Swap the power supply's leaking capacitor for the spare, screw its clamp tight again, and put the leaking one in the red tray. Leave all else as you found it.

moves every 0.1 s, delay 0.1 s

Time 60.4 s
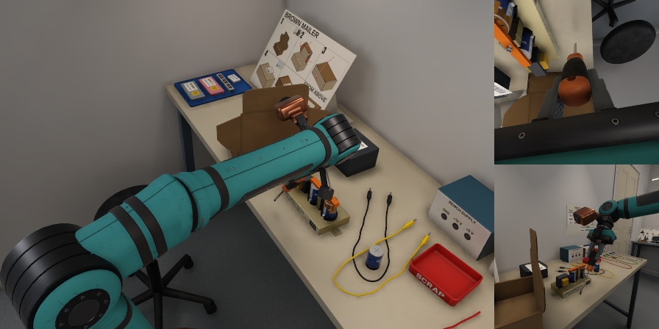C541 R529687451474585545413500451031

R518542463482501490500
R519545460478500488500
R517547465478500488500
R514545471480500489500
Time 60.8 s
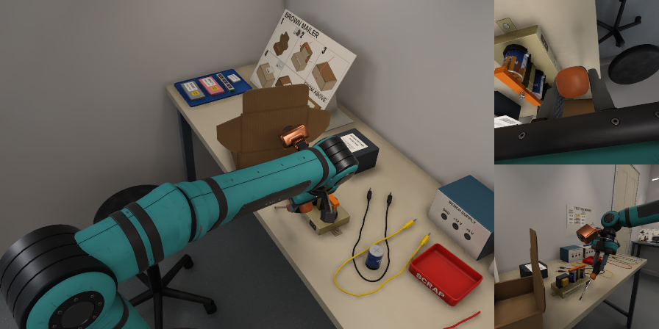C541 R535704439485594529411500454032

R511541477482500490500
R508537482484499492500
R505531487486499493500
R503525491489499495500
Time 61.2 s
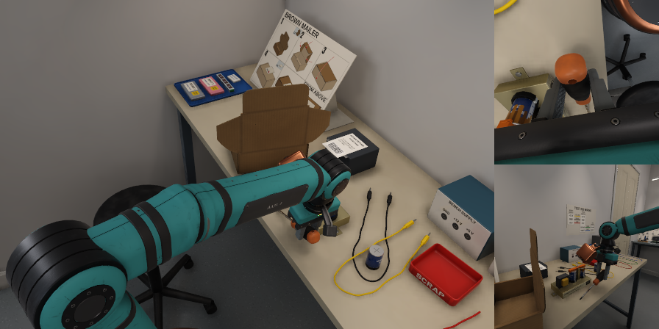C541 R539716432494599512411500454032

R502519494492500496500
R501516496494500497500
R501510497496500497500
R500505499497500498513
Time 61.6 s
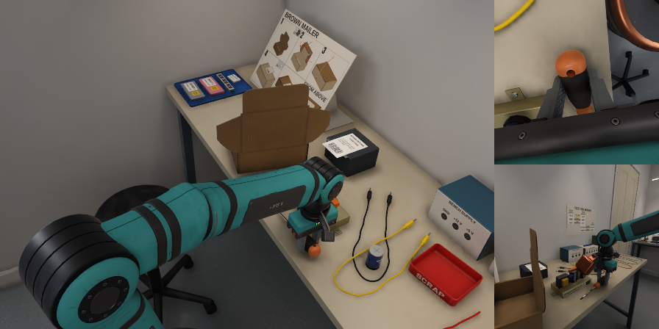C541 R540724430498600502411500454032

R500501499
hold
hold
hold
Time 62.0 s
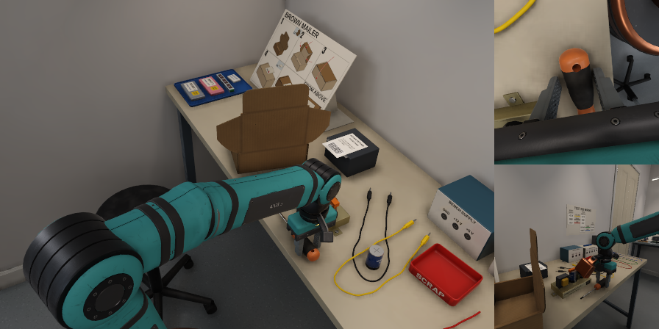C541 R540726429500600500411500454045

hold
hold
hold
R499500500
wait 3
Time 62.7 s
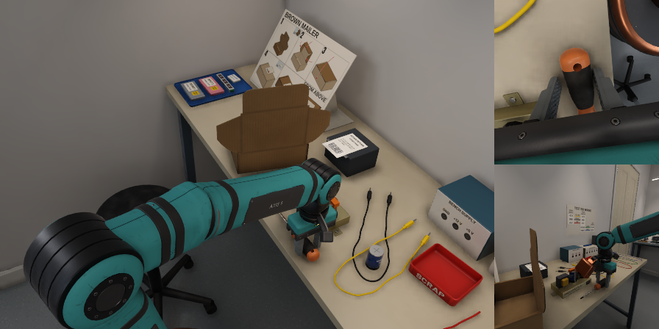C541 R540726430500600500411500454045

R499492500
R500484500
R500468501
R501455504
